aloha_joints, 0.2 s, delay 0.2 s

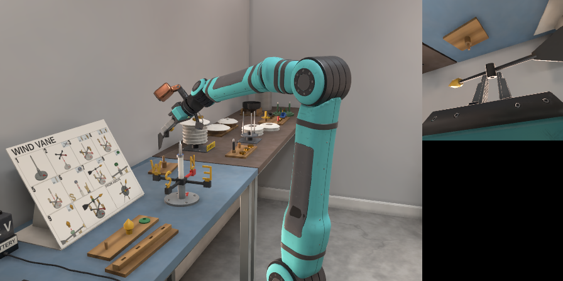R joints 28 -10 114 40 39 -53, 660 -215 998, 75 6 -65, -5 100 3, 20. Camera -247 1070 1340, 47 -85 -24, -88 -48 -1
[0.487, -0.174, 1.986, 0.700, 0.680, -0.927, 0.18]

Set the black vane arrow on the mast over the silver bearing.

[0.468, -0.336, 1.993, 0.708, 0.898, -0.986, 0.00]
